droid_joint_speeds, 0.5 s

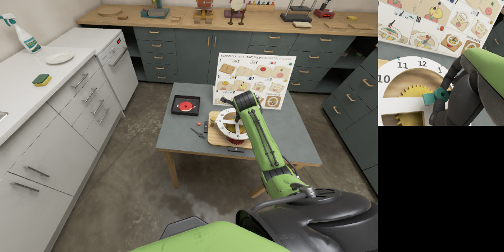R joints 17 30 103 -97 51, 522 -397 107, 0 0 -100, 59 -81 0, 10, tips 18 29 107, 18 63 108, 7 45 62, -10 42 56. Torso joints 771. Base. Camera 122 -21 669, 59 -17 -79, -27 -96 0

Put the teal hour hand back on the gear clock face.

[-0.01, -0.01, -0.01, 0.04, -0.03, 1.00, 0.000, 0.000, 0.000, 0.000, 0.000, 0.000, 0.000, 0.000, 0.000, 0.000, 0.000, 0.000, 0.000, 0.000, 0.000, 0.000]
